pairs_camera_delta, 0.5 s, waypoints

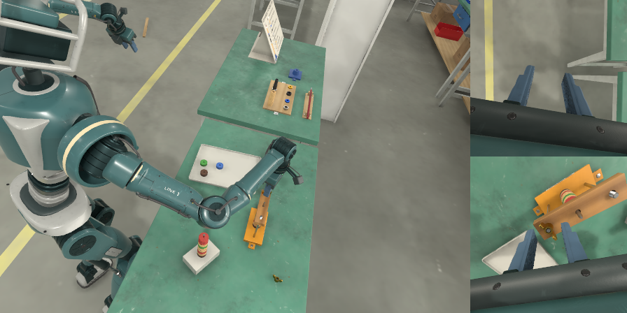R 123 117 1109, -13 68 72, -51 57 -64, 36. L -472 -493 1404, 8 29 95, 90 39 -20, 41. Base. Camera 1045, 14 -68 -72

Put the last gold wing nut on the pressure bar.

R: position x=+41 y=+84 z=-21 rotation rx=+0.0 ry=-0.1 rz=+0.0 | L: position x=+0 y=+0 z=+0 rotation rx=+0.3 ry=-0.2 rz=+0.2 | base forward=+0 left=+0 turn_left=+0.0
